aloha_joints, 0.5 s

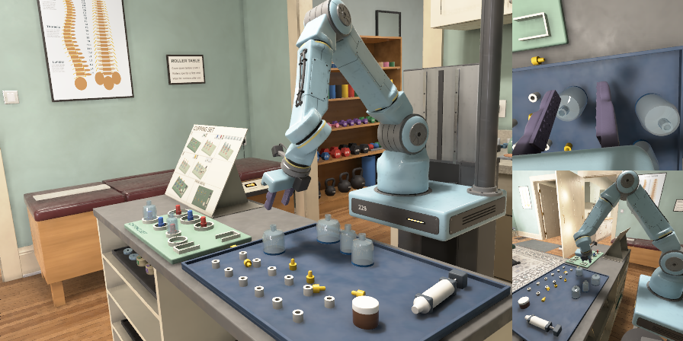R joints 9 37 26 116 -75 63 -52, 511 -8 114, 3 -47 -88, -100 -6 0, 43. Torso joints 519. Base. Camera 1108 762 373, -55 -81 -18, -82 57 -6
[0.160, 0.641, 0.456, 2.029, -1.307, 1.095, -0.901, 0.60, 0.519, 0.000, 0.000, 0.000]

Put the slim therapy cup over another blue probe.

[-0.036, 0.652, 0.586, 2.068, -1.220, 1.190, -0.666, 0.60, 0.520, 0.000, 0.000, 0.000]
